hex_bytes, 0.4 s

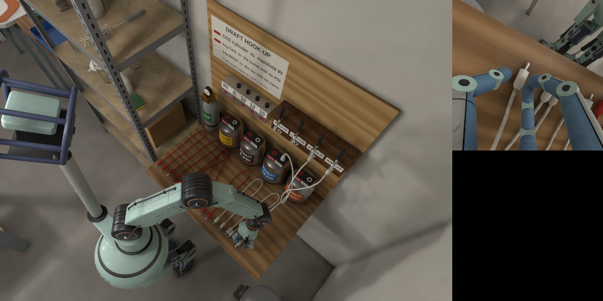R 65 1401 294, -34 91 -24, -67 -5 74, 19, tips 0 -33 146, 9 5 146, -8 5 146. Base. Camera 1444, 0 87 49, 100 0 0

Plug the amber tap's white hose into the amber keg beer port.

7928578CA7F37B0807DCF800800800800800800800800800800800800
